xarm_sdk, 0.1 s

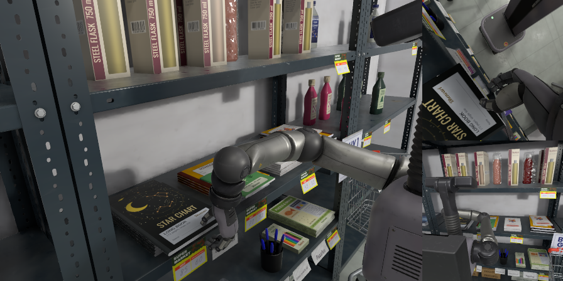R 399 212 49, 77 10 -63, -62 -9 -78, 27, tips 13 20 104, 17 59 105, 3 59 105, -10 59 102. Base. Camera -24 595 459, 69 -65 -32, -70 -71 -5
arm.set_servo_cartesian([399.2, 211.9, 48.7, -128.8, -0.4, -82.3])
arm.set_gripper_position(283)
arm.move_thumb(12.8, 19.9, 104.2)
arm.move_index(17.5, 59.4, 104.8)
arm.move_middle(3.3, 59.2, 105.1)
arm.move_ring(-10.4, 59.3, 101.8)
base.move(0.0, 0.0, 0.0)

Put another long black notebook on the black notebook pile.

arm.set_servo_cartesian([418.9, 233.6, 57.0, -135.0, -0.3, -74.7])
arm.set_gripper_position(287)
arm.move_thumb(13.0, 20.0, 104.2)
arm.move_index(17.5, 59.3, 104.9)
arm.move_middle(3.3, 59.1, 105.1)
arm.move_ring(-10.4, 59.1, 101.8)
